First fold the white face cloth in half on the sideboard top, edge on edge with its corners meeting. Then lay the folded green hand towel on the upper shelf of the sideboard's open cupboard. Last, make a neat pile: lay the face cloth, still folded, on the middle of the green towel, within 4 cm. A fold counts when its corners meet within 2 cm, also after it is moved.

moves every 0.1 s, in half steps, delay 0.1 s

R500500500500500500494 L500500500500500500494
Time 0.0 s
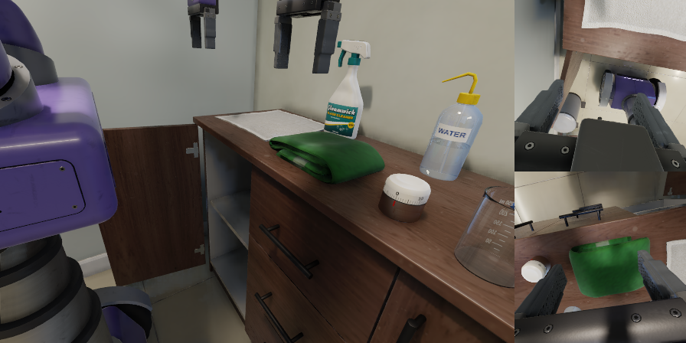C525 R520506369500600500446500584094e486411313 L461499456500600500554500416094e410411408

R499510524510514502500 L509512508498484491500
R494524564523538505488 L524532520492460480488
R493534589529552508500 L532544530489444473500
R494536595531554509494 L536546532490440471494
R496534593533554507500 L536544530490442469500
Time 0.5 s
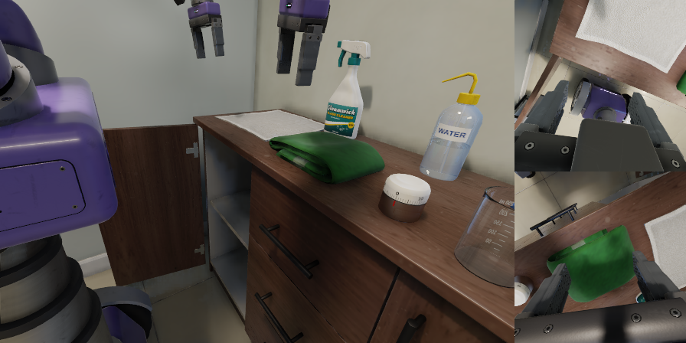C525 R519512383498599517473483595076e487414317 L466506460516599497577486438076e411414412

R497532591535556508494 L534542530490442469494
R497532591535556508500 L534544532490442471500
R498532594533554507494 L534544534490442471494
R499532592533556507500 L534544534490440469500
R499532590533556507494 L535544536491438467494
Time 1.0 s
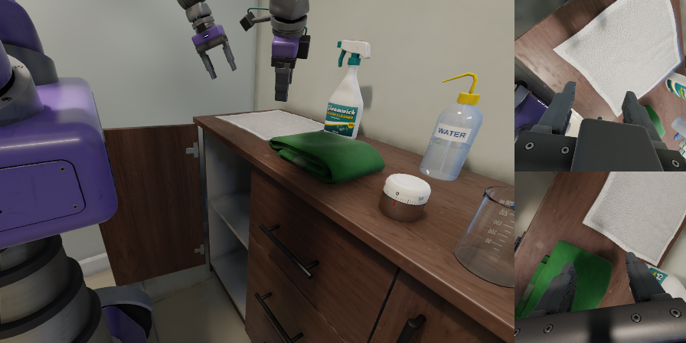C525 R518522412510587548529451582064e487423331 L477520470546589506589455496064e411423420

R499532588533554507500 L533546536492440470500
R501536588533554507500 L533550536492442472500
R502540574530546504500 L528550531491452476500
R502544556522534503500 L518548522494466482500
R503550533512522503500 L512550513498480489500
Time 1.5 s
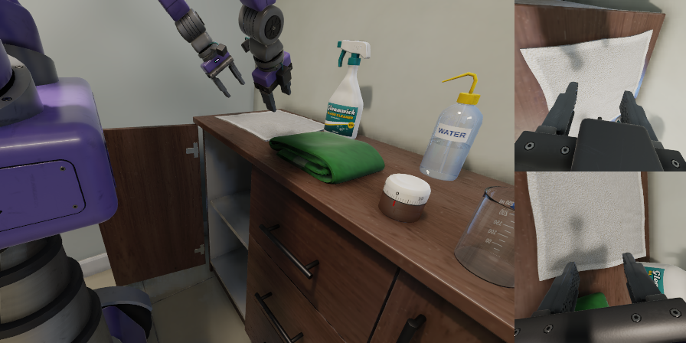C525 R518531431529574561561437548058e481433345 L484532479557578524569438538058e409433428

R505558515506510501497 L509556506501492496497
R503544505 L505542503
R502520500 L504518501
hold
L498498498
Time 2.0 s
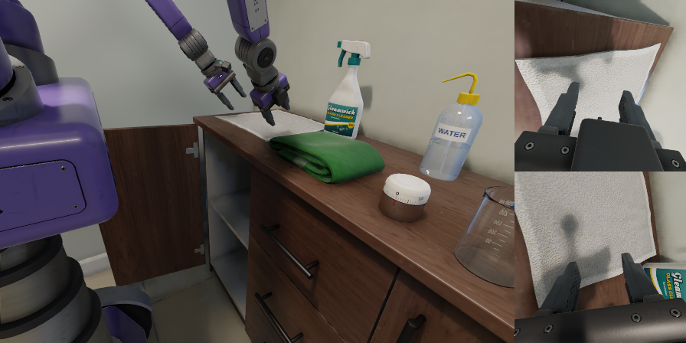C525 R519541435532572562565436541055e482444351 L486542480558576528564436542055e408444434

hold
hold
hold
R503524503 L507524506
R507546506 L514548509
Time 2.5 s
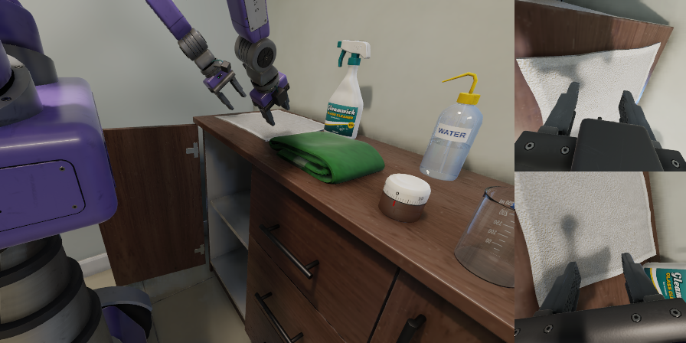C525 R519541435532572562564436541055e482444351 L486542480558576528564436542055e408444434

R507544506 L510546508
R502524502 L503524503
R495510495 L495508497
R488508491 L487508493
R472508486 L476508487
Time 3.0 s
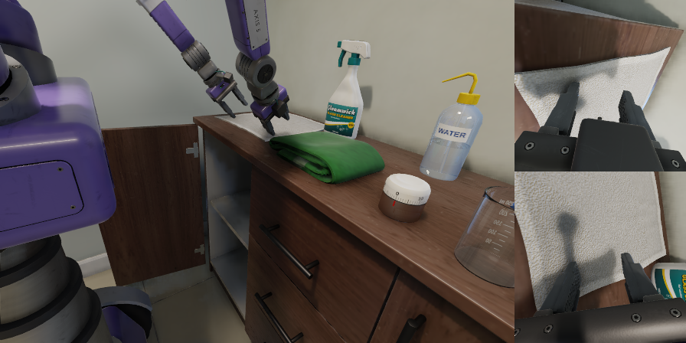C525 R520549435533571562564435541054e484451353 L487549481558576528564435542054e409452436

R456508476 L461508479
R443508469 L449508473
R440508467e479474502 L445508472
R438508464 L443508469
R438508464 L443508469
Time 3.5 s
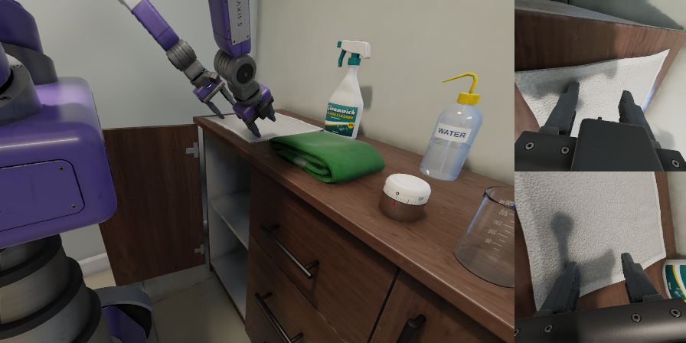C525 R507549428533571562564435541054e481445352 L476549475558576528564435541054e397450437

R445508470 L451508473
R458508477 L461508479
R474508486 L478508489
hold
hold
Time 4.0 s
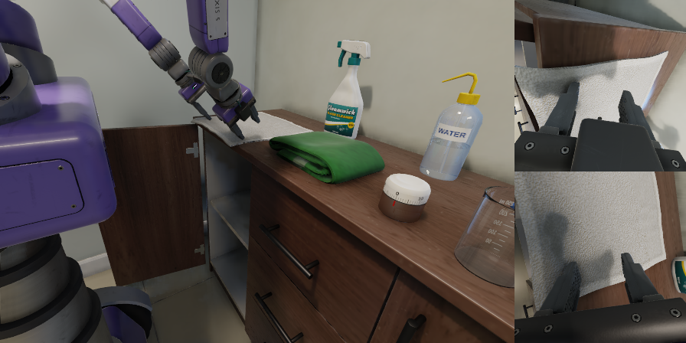C525 R497549422533571562564435541054e477440352 L467549470559576528564435541054e385450436

hold
R495488497 L495488497
R491472494 L487472493
R471472482 L469472481
R448486466 L448486466
R439502462 L441502463
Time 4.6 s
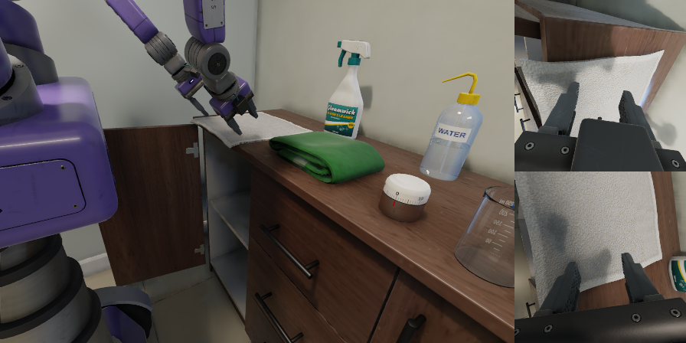C525 R494545420532572562565436541055e475436350 L463545468558577528564436542055e382445434

R444518463e475500511 L448518466
R466546478 L470546479
R493568496 L493564494
R518558512 L518554512
R533528519 L533526519
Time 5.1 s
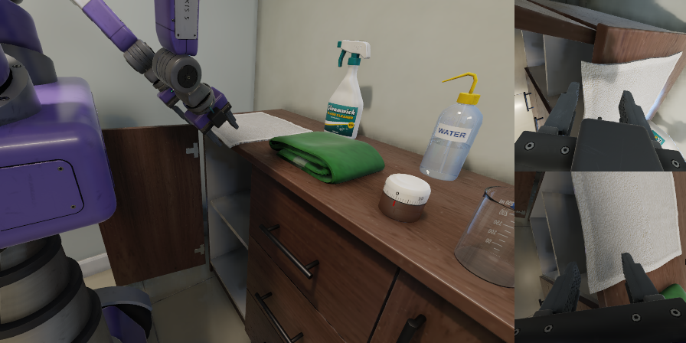C525 R483553413532572562565436541055e472440354 L453554461558576528564436542055e370453433

R528488514 L527488516
R514464509500500500482 L514464509500500500482
R500474502 L500474502
R491500494500500500464 L491500494500500500463
R489512494 L489512494
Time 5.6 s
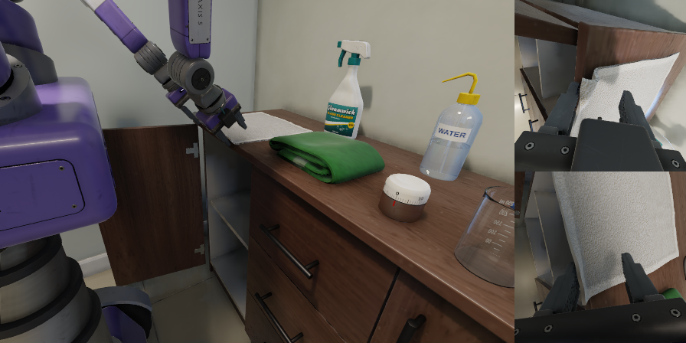C525 R488552416532572562565436541055e475440353 L458552464558576528564436542055e375452435

R489514494500500500460 L490512492500500500460
R488512491500500500469 L488512491500500500460
R491508494 L487512493500500500471
L493508496
R500506500
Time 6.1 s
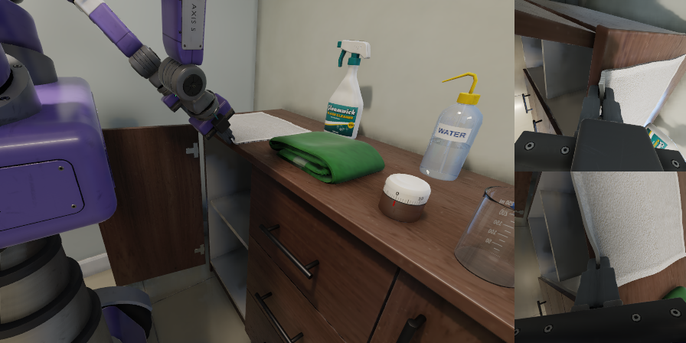C525 R485555414532572562564435541003e474442355 L455555462558576528564436542003e372455434

hold
hold
R498478498491500512500 L497478497491502512500
R497450497482500525500 L493452494482502525500
R498438498482500527500 L497436495484500527500
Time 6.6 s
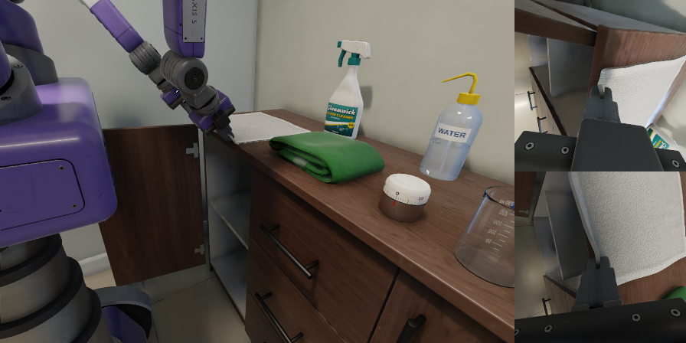C525 R484552414528576559568441544003e474440353 L454552462554581524568441544003e375450434

R498442498487500522500 L498436498487498522500
R496444499488500518500 L497440503488498520500
R500438500488500518500 L499436504488500520500e593426438
R502426502488500520500 L503424503488500520500
R509428506488500518500 L509426506488498520500
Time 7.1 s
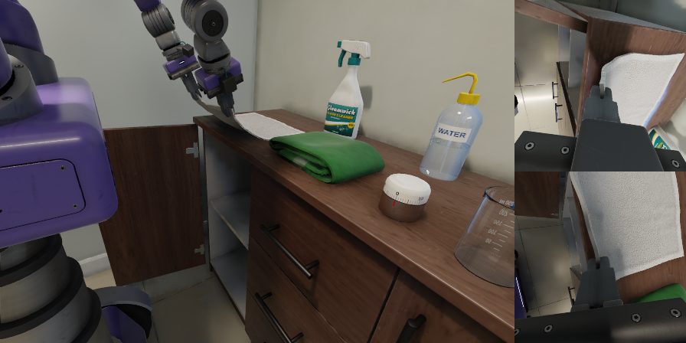C525 R484534414512587548578462550003e469423344 L453535461537592513578462550003e403421421

R518440512488500516500e475482491 L517438514490498516500
R534466524491498512500e503506503 L536464524493500513500
R554492534494500509500 L554490534494502509500
R567510541496500507500 L566510543496500507500
R572518546497500505500 L572520546497500505500
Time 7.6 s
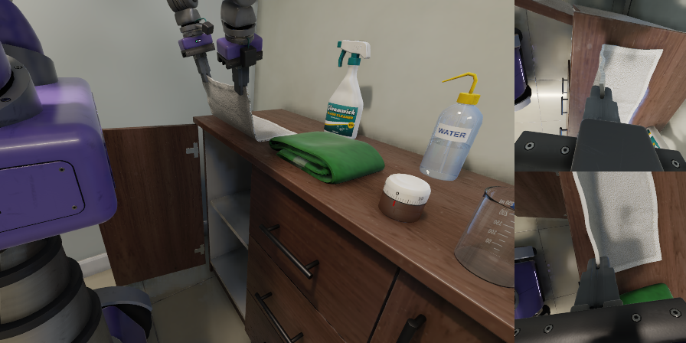C525 R496524421500591541582476553003e467424346 L465524469525597506581476553002e422421415

R554516534 L556516535
R523508515 L523508515
hold
hold
hold
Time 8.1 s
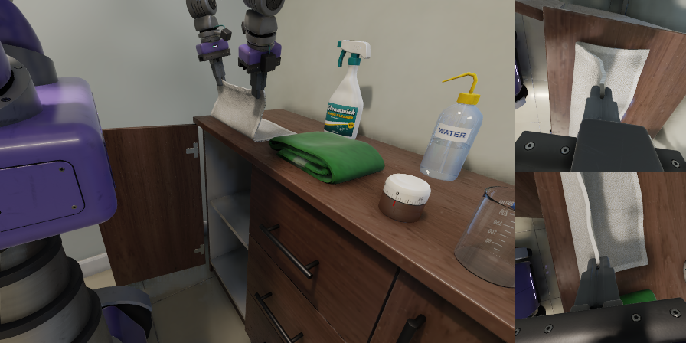C525 R503526426500592540582477553003e471431349 L472526473524597505582477553002e427427417

L502500500
hold
hold
hold
L500502500
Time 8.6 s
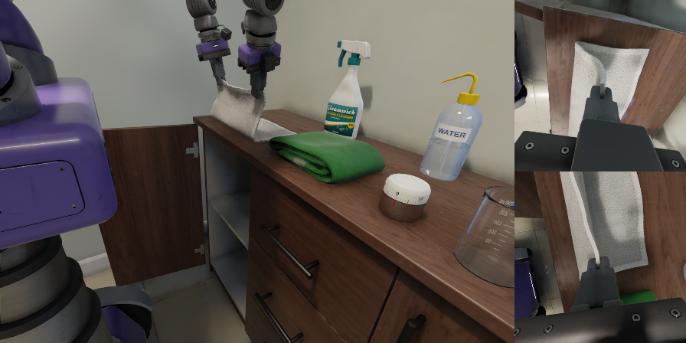C525 R503526426500592540582477553003e471431349 L472526473524597505582477553002e427427417

hold
hold
hold
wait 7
R522520513 L521520515
R545542528 L541540527
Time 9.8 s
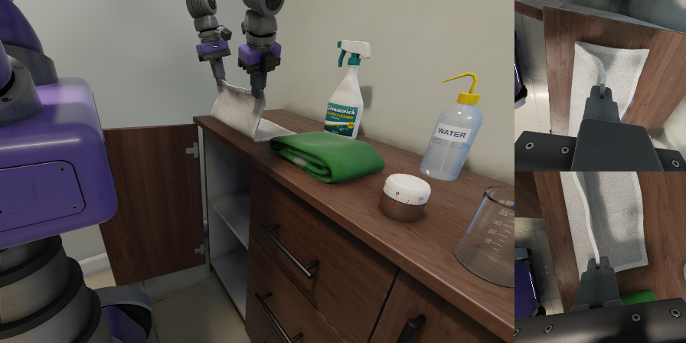C525 R503526426500592540582477553003e471431349 L472526473524597505582477553002e427427417

R556552537500500500500 L550552533500500500500
R552548536 L550550533
R547546531502500498500 L543546528502500498500
R543546528 L542544525
R540548523 L538546525
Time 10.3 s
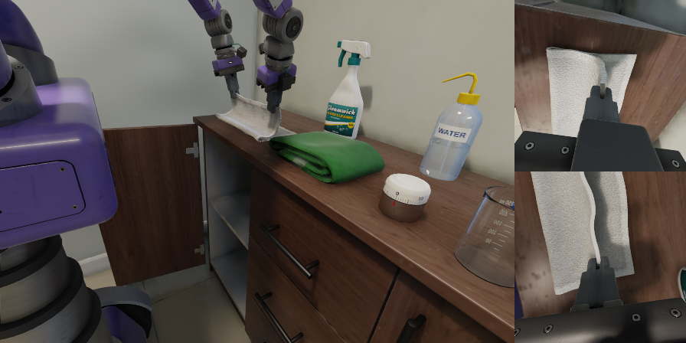C525 R516539435500591541582476553003e479451356 L484539481524597505582477553002e437444423

R532548521 L530548521
R521542515 L521544515
R512534509500500498515 L512536509500500498515
R507518504 L505520503
R504506501500500500533 L502506502500500500533
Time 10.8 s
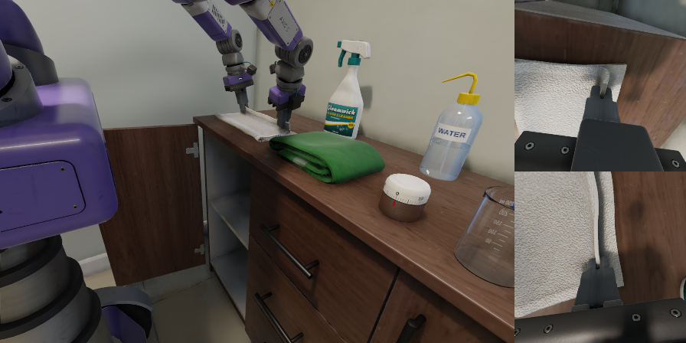C525 R524552440501591541581476553003e484473357 L492552487525597505582476553002e441463426

L502498500
R502500502 L502498500
hold
hold
hold
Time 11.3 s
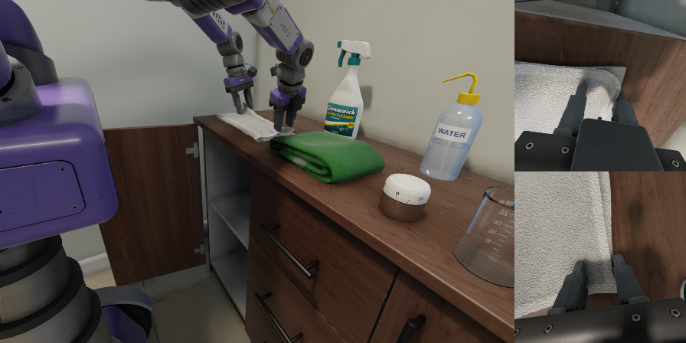C525 R524552440501591541581476553036e484475357 L492552487525597505582476553035e441463426

hold
hold
R503490503500500500503 L503490503500500500503
R507478504500500500504 L509480506500500500504
R509476504 L511474506
R509474504500500500510 L507474504500500500513
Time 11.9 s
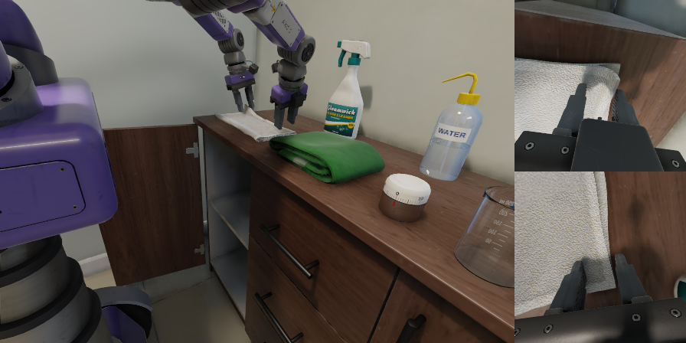C525 R525548441501591541581476553040e485475357 L494548488525597505582476553039e442463426

R498464498 L496464499
R486450491502500500510 L484452490500500500510
R476444487 L479446485
R478452487 L481450486
R489472494 L489470494
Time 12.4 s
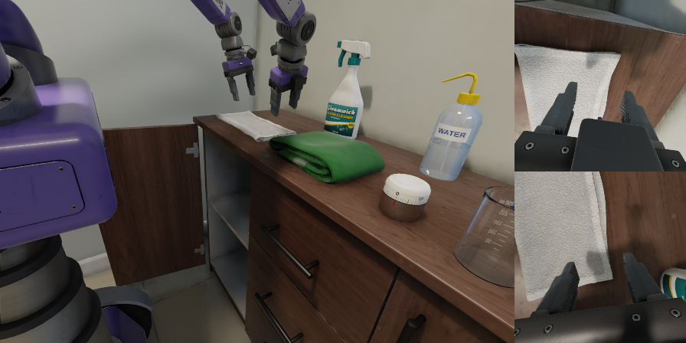C525 R522537439500591542581475553060e483461356 L491537486525597506582476553059e440453424

R497492497
L500502500
hold
hold
R500490500e497494503 L500490500e500488500
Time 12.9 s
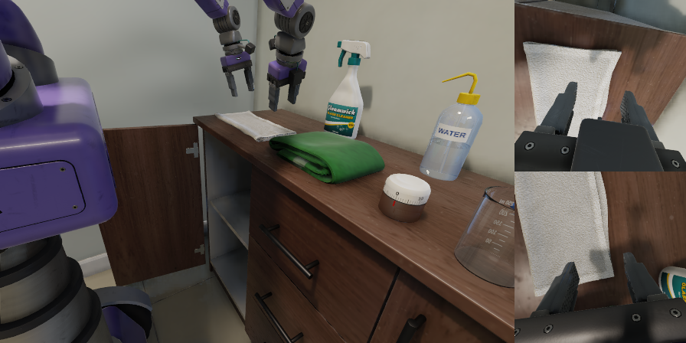C525 R522534438500591542581476553060e481455356 L490534485525597506582476553059e439448423

R500474500e498476502 L500474500e500472500
R500458502e500462500 L500458500e500460500
R500452500e500456500 L500452500e498454498
R500450500e498454500 L500450500e498452498
R500456500e500458500 L500456500e500456500
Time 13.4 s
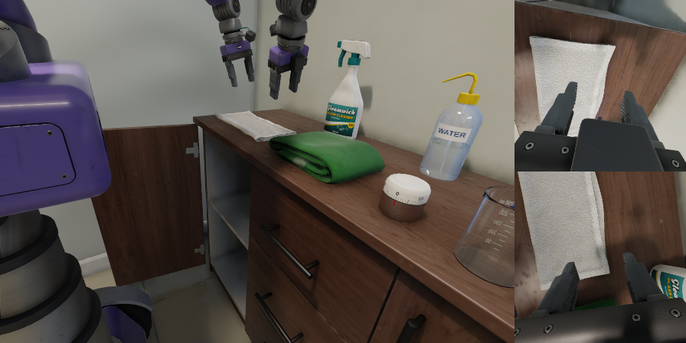C525 R522523438500591542581476553060e481445356 L490523485525597506582476553059e439437423

R500468500e502464500 L500468500e500464500
R500482500e502478502 L500482500e502476502
R500496500e500492502
hold
hold
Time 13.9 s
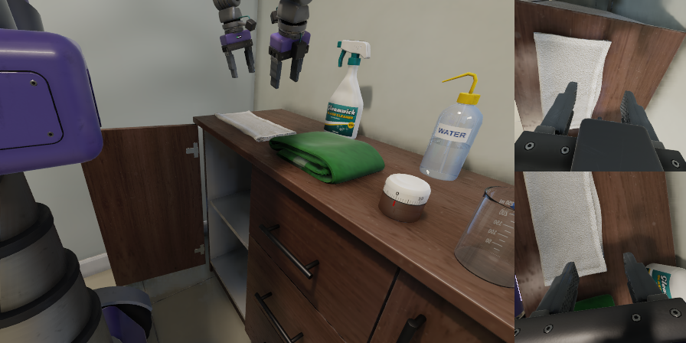C525 R522519438500591541581476553060e481440356 L490519485525597506582476553059e439432423

hold
R500498498 L498500498500500498512
R507498487 L485506476502502490500
R511498478 L469510452502504482500
R512496472 L462510439503504476524
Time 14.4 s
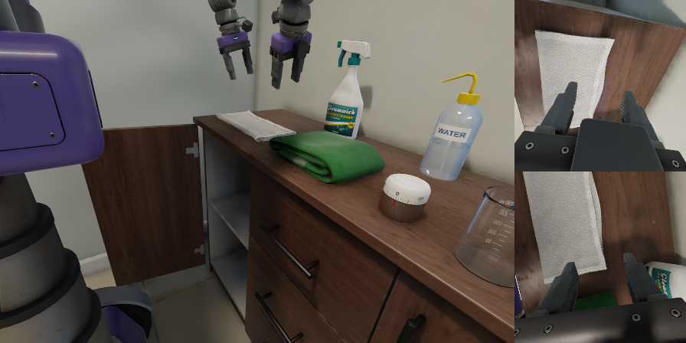C525 R523518436500591541581476553060e482437355 L486520480532595506580469551059e433424423

R515494467 L457516425502504470500
R521496461 L451520414503506468520
R520496465 L460518422504508470500
R515496470 L473518435505508475500
R513498476500500498500 L480518442505506478500
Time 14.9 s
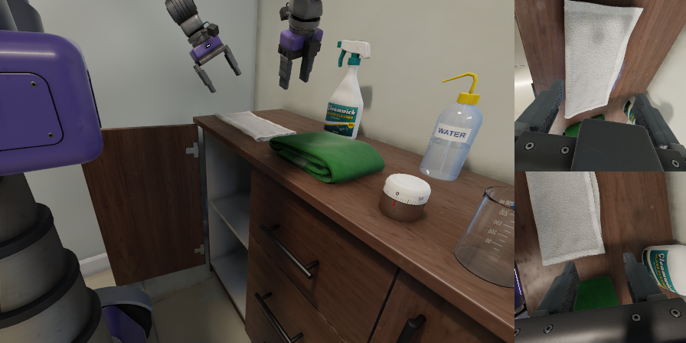C525 R528517426500591542581475553060e485430350 L476525459557582508571446545093e402419430

R513498476 L486520442505506477500
R514498474 L495522440508508473500
R514498472 L501522441511506470500
R515496470 L506524436513506466500e389656501
R518496465e506488491 L513532423517508461500e404678479
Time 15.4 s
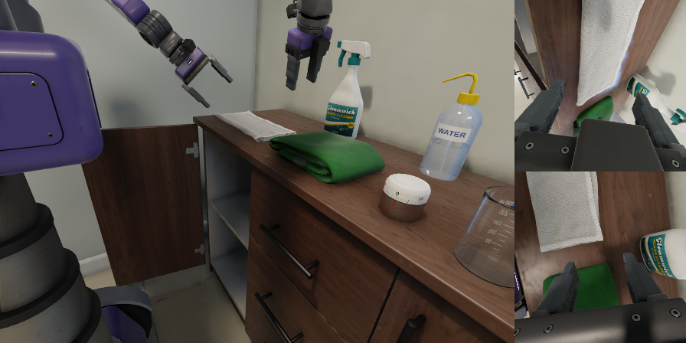C525 R531517420501591542581475553060e487427347 L474531444574567510560428536093e375441436

R521496460e518482475 L519536410519510457500e419696456
R521498460 L520538408520510455500e436696429
R523500460 L520538406520510455500e450688399
R521506461 L523536405519508461500
R520506463 L526530407517508467500
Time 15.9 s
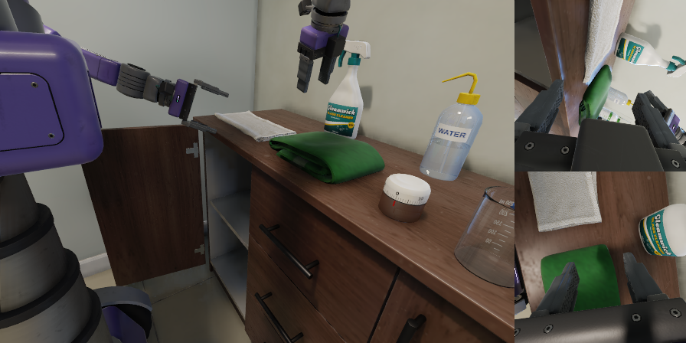C525 R537516408501591542581475553060e493422339 L480541417596527512525404515093e353502413

R517508471 L529522422513506476500
R513506478 L529514441507504485500
R510508484 L529510453504502491500e521544451
R509510486500500498500 L528512457504502493500e523524487
R512514480 L537510441504502491500e540510525
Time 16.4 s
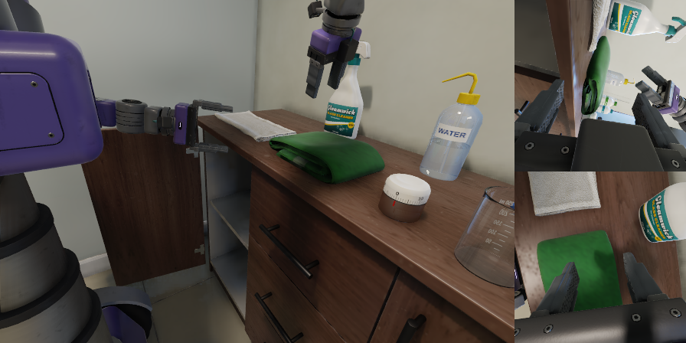C525 R541518402501591542581474553060e496421336 L487545402599512511511401507093e355521392

R516518475 L556508420506502491500e567508551
R518524471 L567510410506500493500e598506566
R521530470 L569512408504500493500e626500572
R519532469 L566510412506500493500e648492565
R518532471 L563510415506500493500e666484548
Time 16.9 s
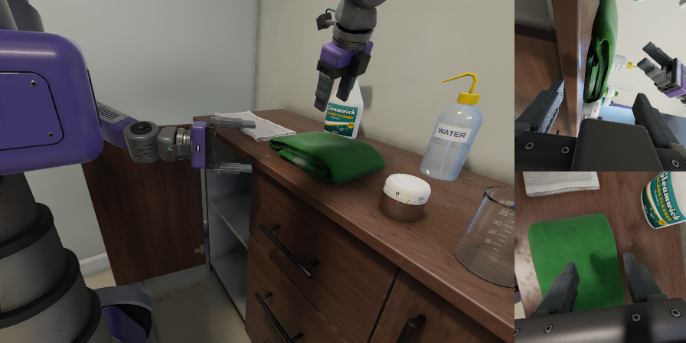C525 R545525395502591542581474552060e500423333 L503548380599503510503400502093e378523405

R513524478 L549508433503500495500e644482527
R506510489 L526502467e574488508
R500500498 Le518496502
hold
hold
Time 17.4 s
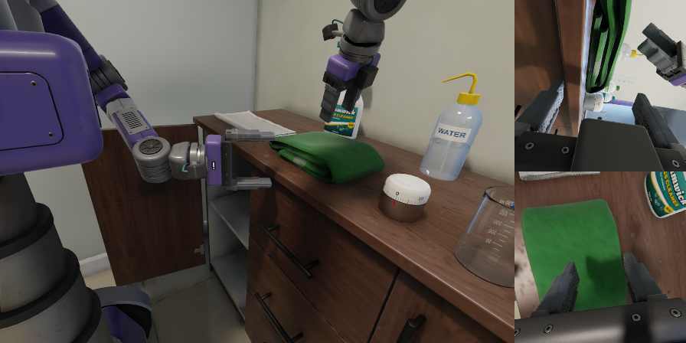C525 R548529391502591542581474552060e504426330 L512550368599500510500400500093e405520412

R502536498
R502566500
R500556500 L500500500
R500528500
R493512496
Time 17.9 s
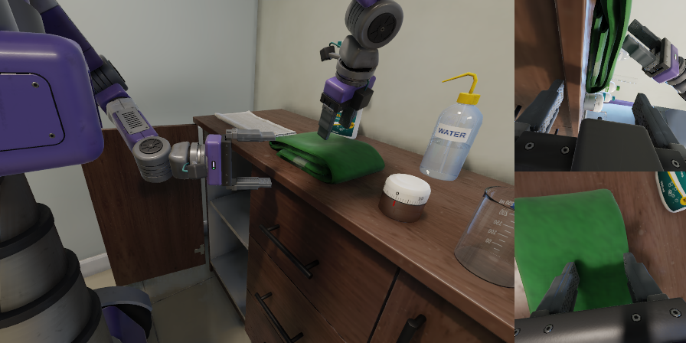C525 R548539391502591542581474552060e506433331 L512550369599500510500400500093e405520412

R486510491
R467510481
R448510466
R432510457
R425510451
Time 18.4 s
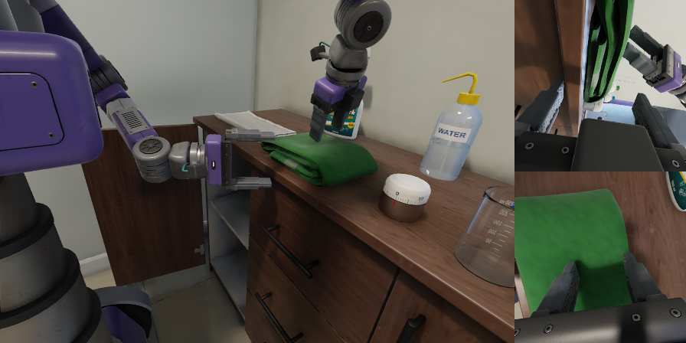C525 R539539385503590543581473552059e507427326 L512549368599500510500400500093e405520412

R430510456
R443510463
R464510478
R482510490
hold
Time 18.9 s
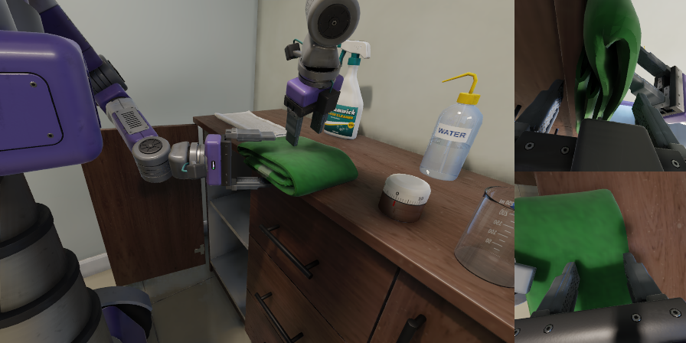C525 R528539378503591542581473552059e508422319 L512549368599500510500400500093e405520412

hold
L500500500500500500460
L500500500500500500460
L500500500500500500460
hold
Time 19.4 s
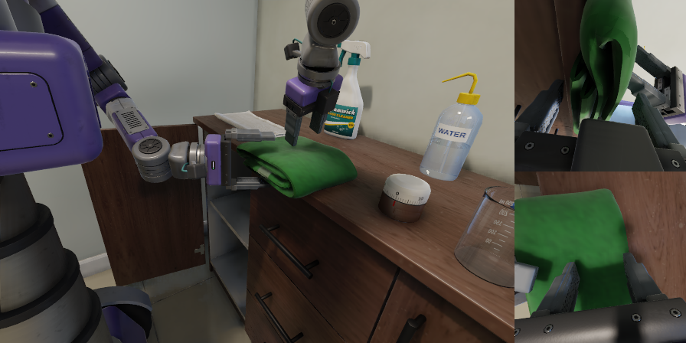C525 R528539378502591542581473552059e508422319 L512549368599500510500400500092e405520412

L500500500500500500460
L502500500500500500469
hold
hold
R496504499 L496498499
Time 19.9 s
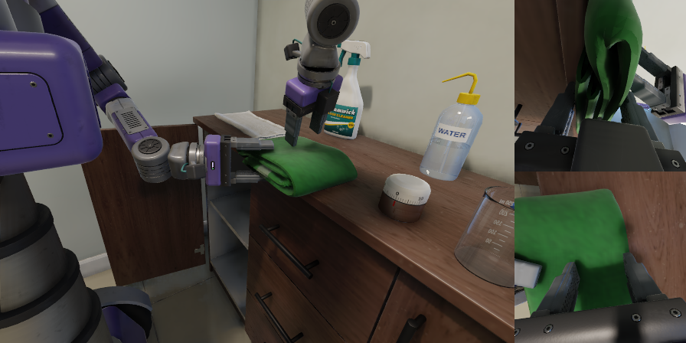C525 R528539378503591542581473552059e508422319 L512550368600500510500400500059e405520412

R498468500 L464490488e504484517
R505424505500500500503 L427484480e507468534
R510402519503500495500 L408486488500500502500e485470533
R512404529504502489505 L408492507497500503500
R514408538505502485500 L413498524497500505500
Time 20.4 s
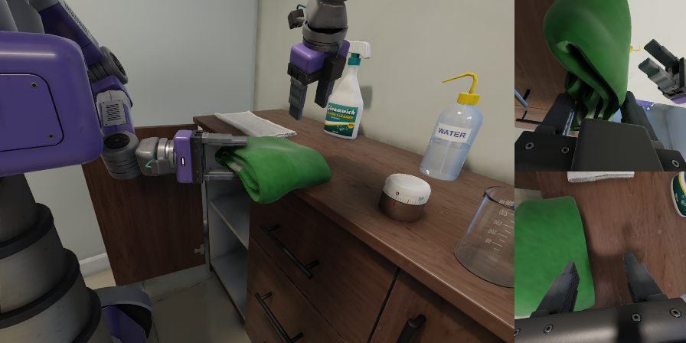C525 R529523381505590543580471552062e501412319 L496547366599501510501400501059e404515417

R515408542506502483503 L418504540497500505500
R517408543506502483500 L421508554494500507500
R517406545506502483500 L425510564494498509500
R517408545504502482500 L428510566494498509500
R516414540504502482500 L428510566494500509500
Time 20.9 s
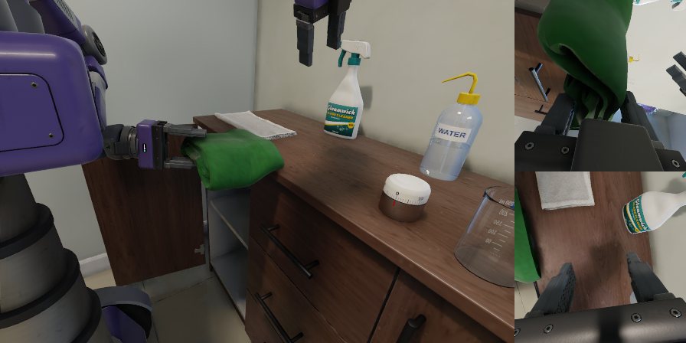C525 R534494394521585548575454548068e482397323 L471549381599510510510401506059e385499429

R509448524 L428510566494500509500
R503484507503500497503 L431510565494498509500
L433514565494498511500
R502502498500500500500 L435518566494500511500
L439528567491500512500
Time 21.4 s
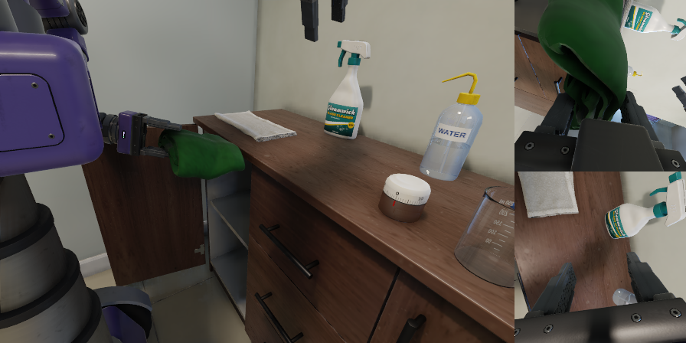C525 R536487397526583550573450547068e478395323 L454552397598520509519402512059e376484434

L445542564490500516500
L454554564490500518500
L461556559488500518500
L476534536491498512500
L491510512
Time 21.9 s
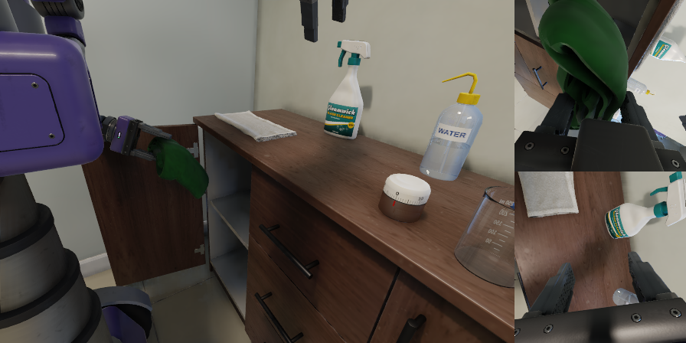C525 R536487397525583549573450547071e478395324 L440565415593536506534409522059e375474436

L500500500
hold
hold
hold
R500502500 L500502500
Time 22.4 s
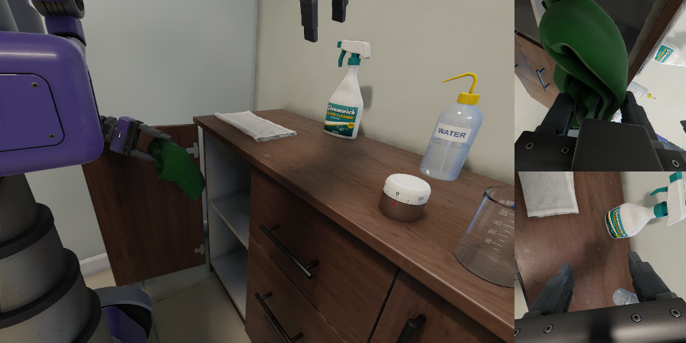C525 R536487397525583549573450547071e478395324 L440565415593536506534409523059e375474436

R500512500e502512500 L500512500e502512500
R500526500e500526500 L500524500e500526500
R500538500e500538500 L500536500e500538500
R500546500e502544500 L500546500e500546500
R500552500e506546501 L500552500e500552498
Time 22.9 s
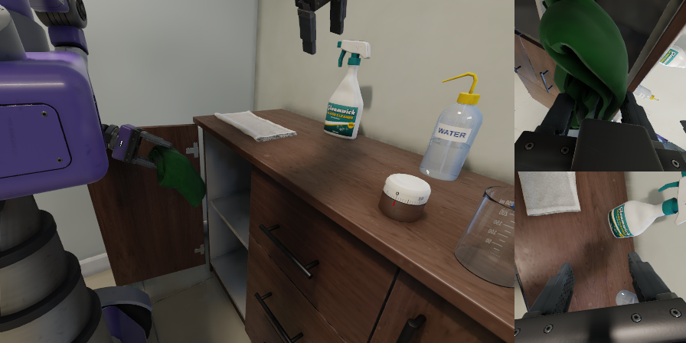C525 R536494397526583549573450547071e478401324 L440572415593536506534409523059e375480436

R500546500e504542501 L500544500e498546498
R500540500e500538500 L500538498e498538500
R500538500e500538500 L500538498e500538500
R500536500e498538500 L500536500e500536500
R500536500e498538500 L500536500e500536500
